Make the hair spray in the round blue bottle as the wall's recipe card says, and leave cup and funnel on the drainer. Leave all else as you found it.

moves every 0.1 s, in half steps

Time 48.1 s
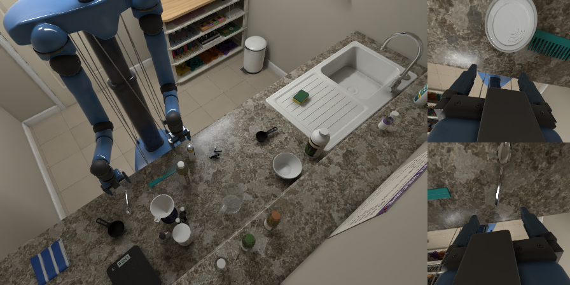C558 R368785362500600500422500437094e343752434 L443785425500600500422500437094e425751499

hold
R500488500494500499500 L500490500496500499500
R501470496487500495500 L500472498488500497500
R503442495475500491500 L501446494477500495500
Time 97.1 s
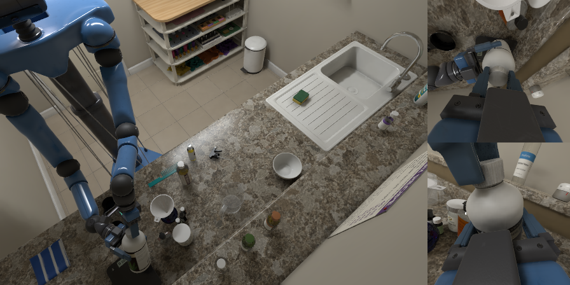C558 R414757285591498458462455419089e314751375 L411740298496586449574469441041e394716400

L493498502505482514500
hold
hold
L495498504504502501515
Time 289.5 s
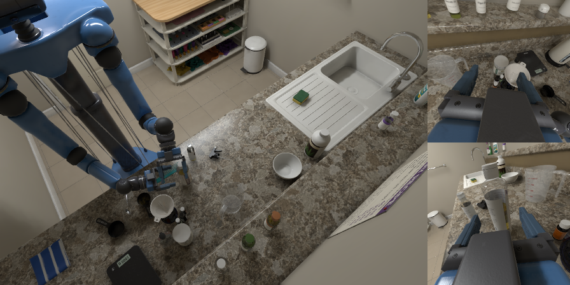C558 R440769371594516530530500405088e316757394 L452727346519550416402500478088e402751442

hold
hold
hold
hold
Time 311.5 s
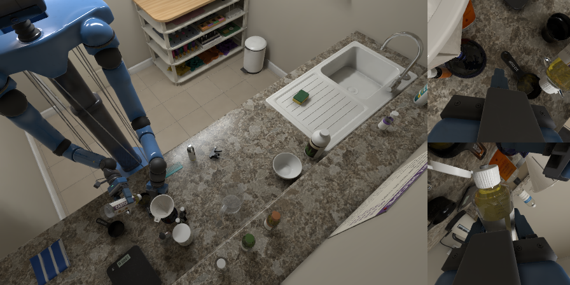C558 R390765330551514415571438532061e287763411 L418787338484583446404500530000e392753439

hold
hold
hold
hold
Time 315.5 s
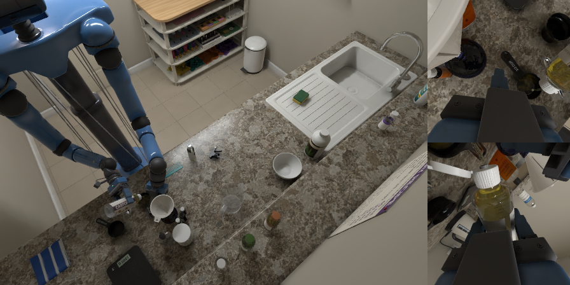C558 R390764330551514415571438532061e287763411 L418787338484583446404500530000e392753439

hold
hold
hold
hold
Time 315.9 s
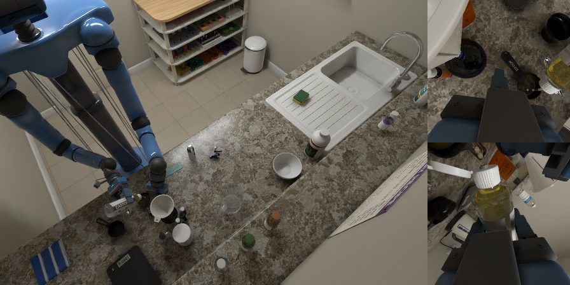C558 R390764330551514415571438532061e287763411 L418787338484583446404500530000e392753439

R500498500500500500508
hold
hold
R499498502
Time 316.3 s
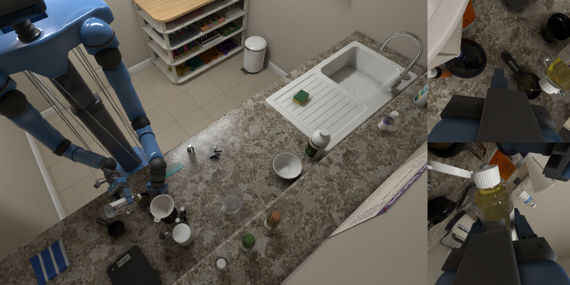C558 R390764330551514415571438532061e287763411 L418787338484583446404500530000e392753439

hold
hold
hold
hold
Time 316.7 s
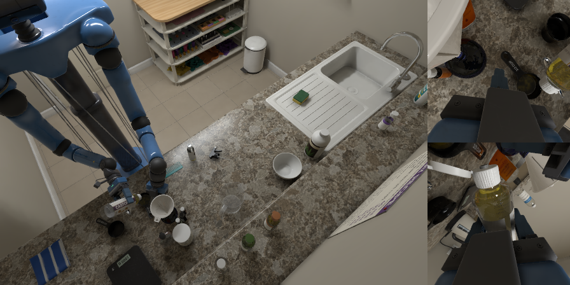C558 R390764330551514415571438532061e287763411 L418787338484583446404500530000e392753439

hold
hold
hold
hold
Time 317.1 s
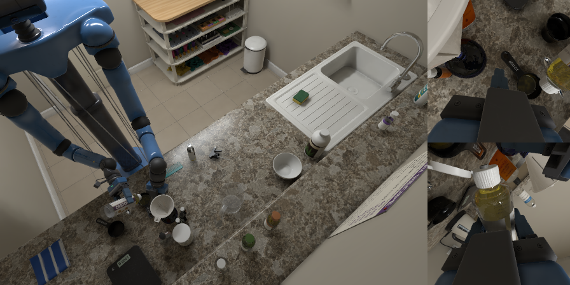C558 R390764330551514415571438532061e287763411 L418787338484583446404500530000e392753439

hold
hold
hold
hold
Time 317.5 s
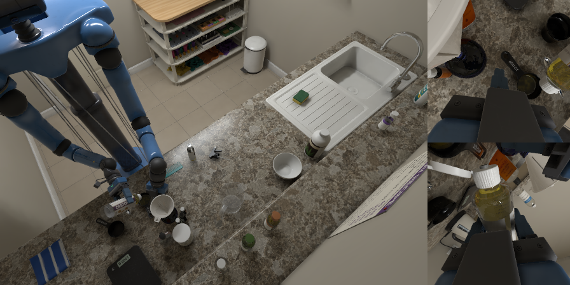C558 R390764330551514415571438532061e287763411 L418787338484583446404500530000e392753439

hold
hold
hold
hold
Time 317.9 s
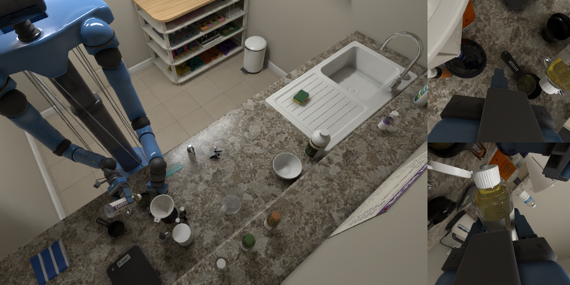C558 R390764330551514415571438532061e287763411 L418787338484583446404500530000e392753439

hold
hold
hold
hold
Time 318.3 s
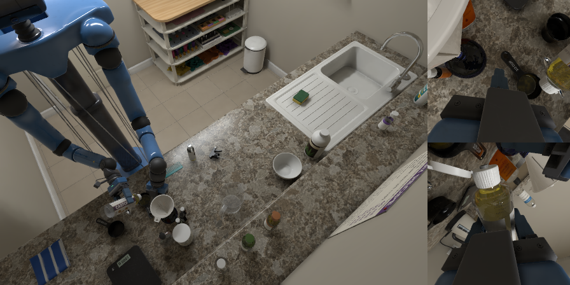C558 R390764330551514415571438532061e287763411 L418787338484583446404500530000e392753439

hold
hold
hold
hold
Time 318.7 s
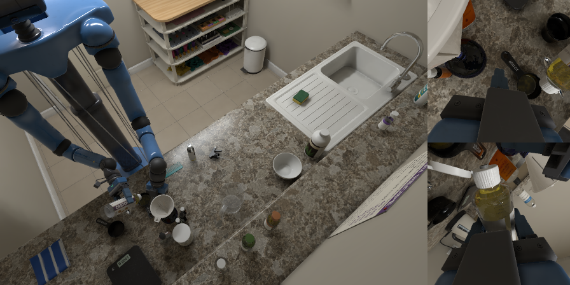C558 R390764330551514415571438532061e287763411 L418787338484583446404500530000e392753439

hold
hold
hold
hold
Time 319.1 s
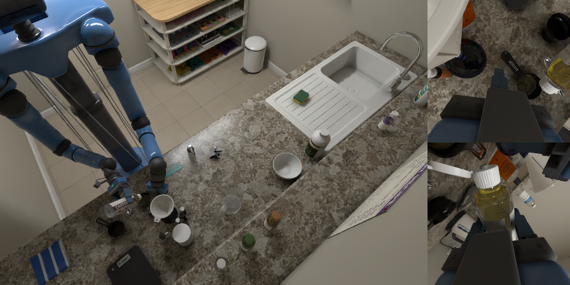C558 R390764330551514415571438532061e287763411 L418787338484583446404500530000e392753439

hold
hold
hold
hold
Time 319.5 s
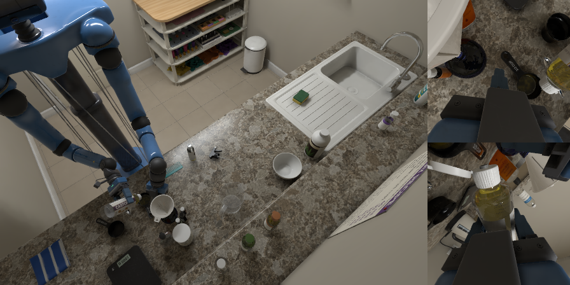C558 R390764330551514415571438532061e287763411 L418787338484583446404500530000e392753439

R493504500507502488500
R484510495515504473500
R476520492523506462500
R474528491527508453500
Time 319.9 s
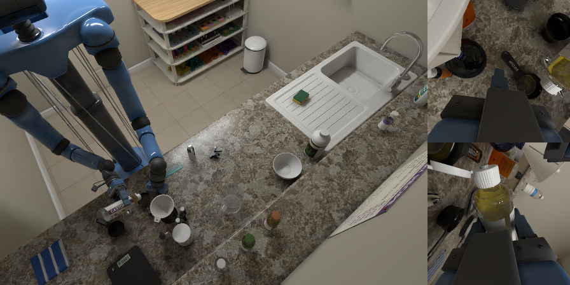C558 R386768329551514415556420520061e285763412 L418787338484583446404500530000e392753439

R476534495531508448500
R480536497531508448500
R483530500531510448500
R489520502532510447500
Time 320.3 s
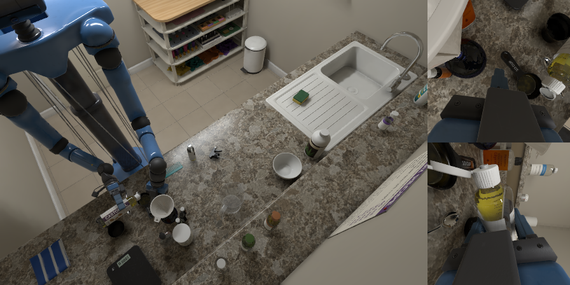C558 R382775328551513415520402496061e282762414 L418787338484583446404500530000e392753439

R494504505532508447500
R498488509531508448500
R504472511530508450500
R508460513528508451500
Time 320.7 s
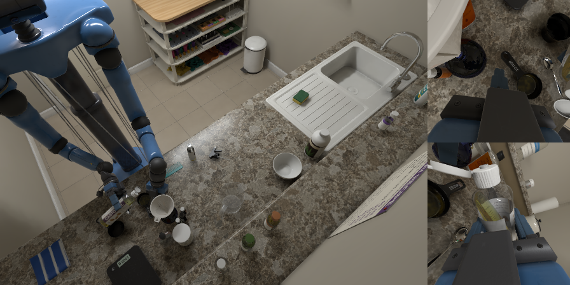C558 R383772330551514415480406473061e281762414 L418787338484583446404500530000e392753439

R509464512523506462500
R506474509513504475500
R502486504506502489500
hold
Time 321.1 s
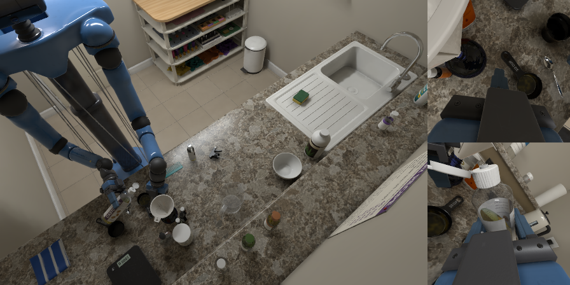C558 R384768331551514415464414464061e281762414 L418787338484583446404500530000e392753439

hold
hold
hold
hold
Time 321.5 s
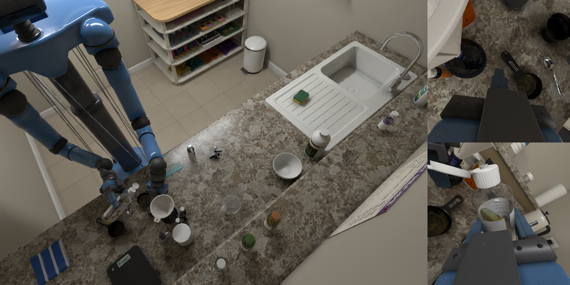C558 R384768331551514415464414464061e281762414 L418787338484583446404500530000e392753439

hold
hold
hold
hold
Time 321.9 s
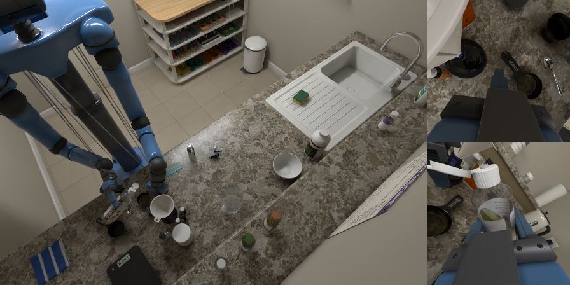C558 R384768331551514415464414464061e281762414 L418787338484583446404500530000e392753439

hold
hold
hold
hold
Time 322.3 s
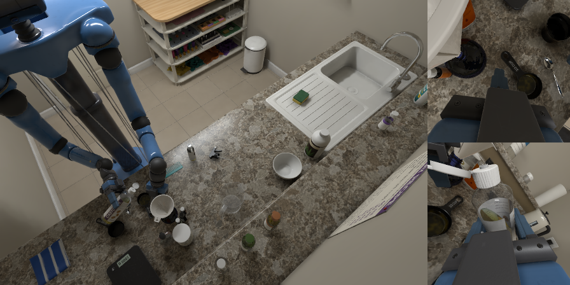C558 R384768331551514415464414464061e281762414 L418787338484583446404500530000e392753439

hold
hold
hold
hold
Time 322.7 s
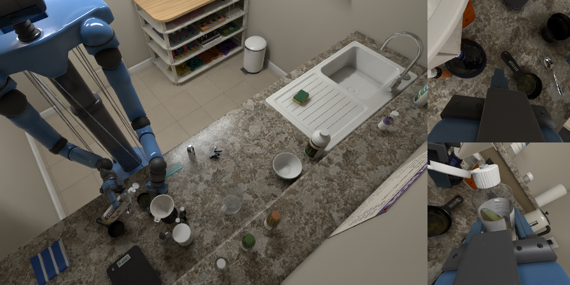C558 R384768331551514415464414464061e281762414 L418787338484583446404500530000e392753439

hold
hold
hold
hold
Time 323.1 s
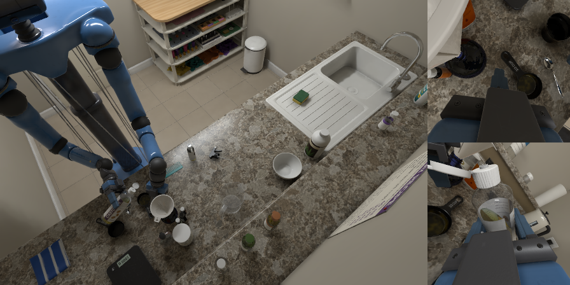C558 R384768331551514415464414464061e281762414 L418787338484583446404500530000e392753439

hold
hold
R502488497508496503500
R504478491515492506500 L499498502
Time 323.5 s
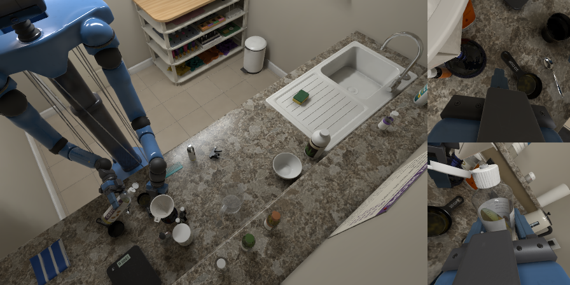C558 R384766331552519417466415460061e281762414 L418787338484583446404500530000e392753439

R507470488521486508500 L492492507500498500500
R509466484524482511500 L484484511499496502500
R514466481526480509500 L475476517499496502500
R523472469523474499500 L458464526499494502500
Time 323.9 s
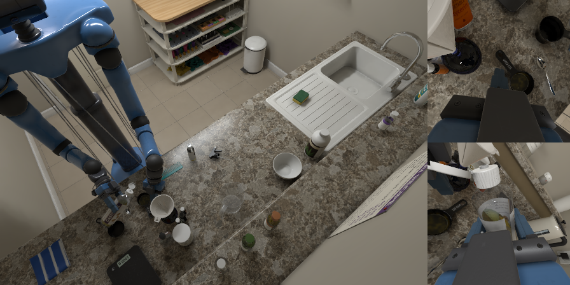C558 R387760326562537430478423440061e287763412 L414783341485582445404500527000e390754442

R528478456521468488500 L444452536499490504500
R530486445515466479500 L440446538499490504500
R533490442512466474500 L441446536498490503500
R531492441508468469500 L439446535498490503500
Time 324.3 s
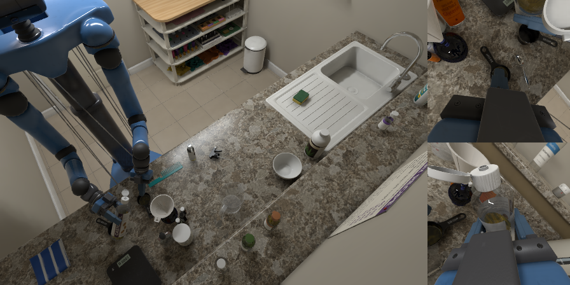C558 R394757314583532453484434427061e296762402 L401771349487581443402498519000e384758449

R530490443502472464500 L438442534499490504500
R523488452495482459500 L447440525498490506500
R515486466491494458500 L459444512496490505500
R508490476491502461500 L468444499498490503500
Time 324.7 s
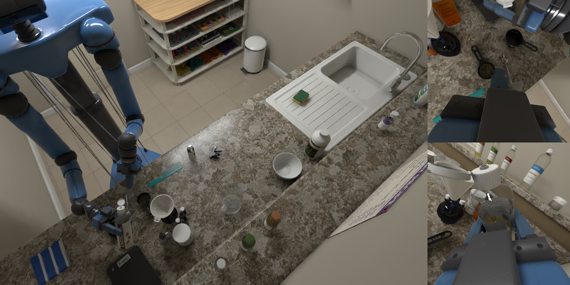C558 R398755304593503462472438427061e300760393 L390759353489580441401495511000e380759451

R505492484493504470500 L479440485499488504500
R503494490493504480500 L487438471499488504500
R504496495496502489500 L500436453498488503500
L510436440496488505500
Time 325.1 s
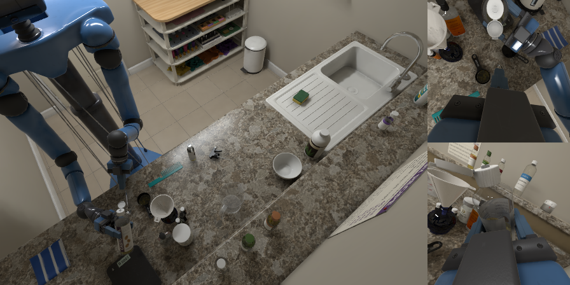C558 R399754302591489460462439430061e301760392 L389745345493579439400492502000e381755440

L518436429496488505500
L521436424498488503500
L523434425498488503500
R499498502 L521440431498490503500
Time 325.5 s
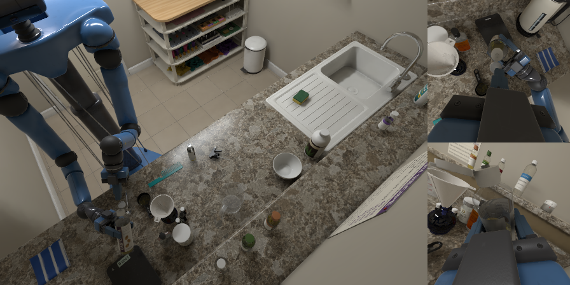C558 R399754302591490460463440430061e301760392 L394731328496577437401489493000e384744422

L518456449498492503500
L511472468498494503500
L504486488
hold
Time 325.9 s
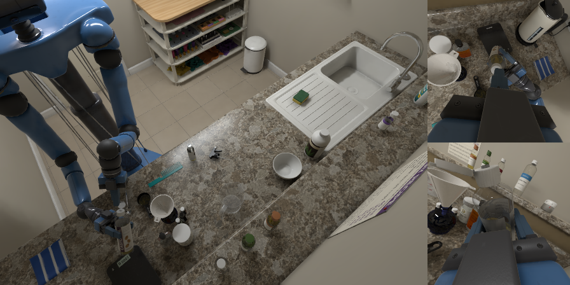C558 R399754302591490460463440430061e301760392 L396726322497577436401487489000e386737415

hold
hold
hold
R499498502498500499504 L498508509
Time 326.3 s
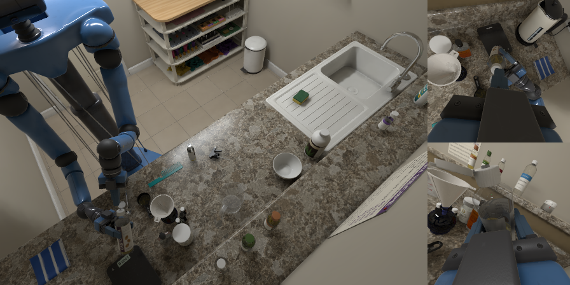C558 R399754302591490460463439430061e301760392 L396726322497577436401487490000e386738415

L497520520
L494532535
L491542546500502500500
L490546550
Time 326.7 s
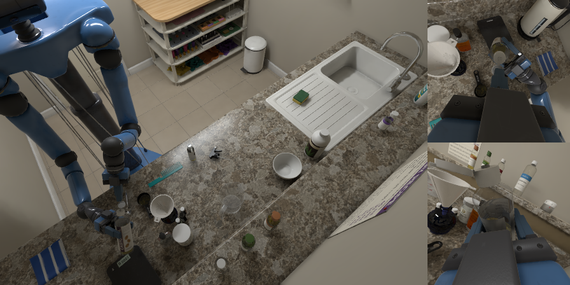C558 R399754302591489460462439430060e301760392 L394734330496577436401487490000e385744422

L492548548502502501500
L492548534
L494546515
L496534492
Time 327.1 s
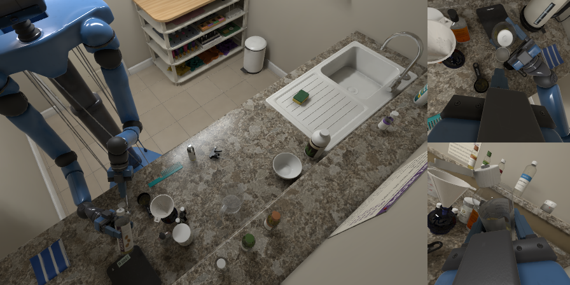C558 R399754302591489460462439430060e301760392 L393744336495577437401487491000e383751432

L498520476
L502498474
R500498500 L504480478
L506468485
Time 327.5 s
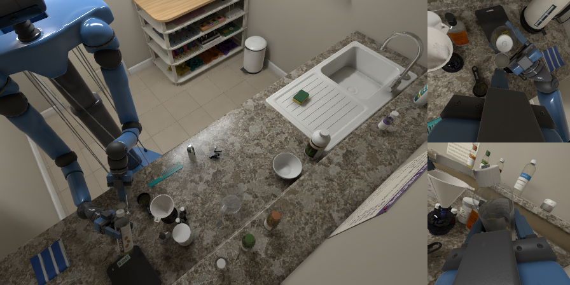C558 R399754301591490460462441429060e301760392 L393744331495578437401487491000e383749429

L506464485
L505468484
L504472481
L505476479
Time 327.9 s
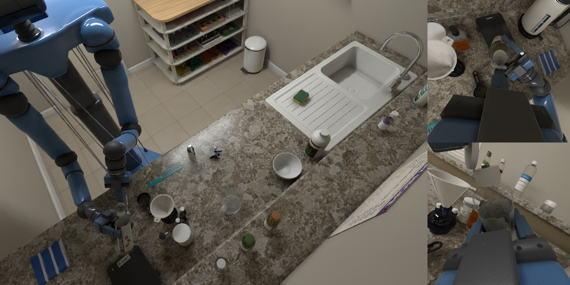C558 R399754302591489460462439430060e301760392 L395737326495577437401487491000e385745423

L505480476
L504484478
L501490481
L502494487
